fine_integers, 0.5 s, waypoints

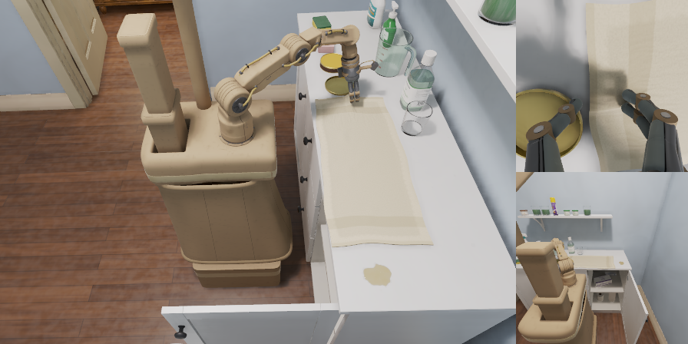R 473 206 890, 21 -10 -97, -3 -99 10, 47, tips 0 -31 122, 10 30 123, -10 30 123. Camera 157 -805 1749, -3 61 -79, 100 -1 -4
47340,20582,89038,30223,-234,3254,4713,0,-3122,12222,967,3040,12310,-967,3023,12312

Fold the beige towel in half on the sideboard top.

46169,20066,87649,30227,-228,3255,4367,0,-2903,12223,967,2926,12310,-967,2907,12312
